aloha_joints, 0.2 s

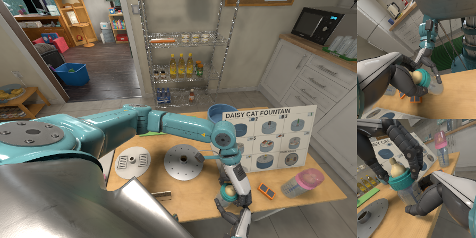R joints -23 -2 -26 104 -23 -10 83, 348 18 55, 41 80 -44, 89 -45 0, 50, tips 16 12 124, 21 77 125, 5 78 125. L joints 56 30 -73 106 -100 65 141, 346 19 130, -1 1 -100, 26 96 1, 51, tips 15 -13 124, 24 -79 125, 6 -79 125. Torso joints 363. Base. Head 40 45. Camera 111 53 642, 54 45 -71, 64 -76 0
[0.982, 0.523, -1.278, 1.855, -1.747, 1.141, 2.455, 0.53, 0.015, -0.013, 0.124, 0.024, -0.079, 0.125, 0.006, -0.079, 0.125, -0.406, -0.041, -0.450, 1.818, -0.395, -0.179, 1.448, 0.52, 0.016, 0.012, 0.124, 0.021, 0.077, 0.125, 0.005, 0.078, 0.125, 0.363, 0.000, 0.000, 0.000, 0.701, 0.788]

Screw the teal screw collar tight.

[1.069, 0.394, -1.319, 1.639, -1.507, 1.358, 1.939, 0.38, 0.016, -0.029, 0.122, 0.023, -0.070, 0.124, 0.006, -0.070, 0.123, -0.404, -0.037, -0.451, 1.819, -0.391, -0.181, 1.450, 0.37, 0.020, 0.050, 0.114, 0.019, 0.055, 0.120, 0.004, 0.063, 0.121, 0.363, 0.000, 0.000, 0.000, 0.700, 0.788]
